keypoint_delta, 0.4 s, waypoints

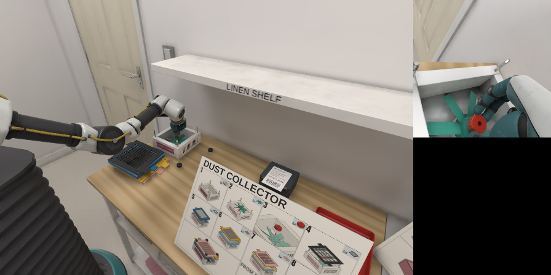R -163 582 902, 1 100 0, -10 0 99, 22, tips 15 30 124, 23 67 125, 6 67 125, -10 40 66, -21 39 59. Base. Camera 647, -1 55 83, 100 1 0

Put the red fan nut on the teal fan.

R499499500483501520514501479t502514495i500493498m500492497r500500495l501500496 B500500500
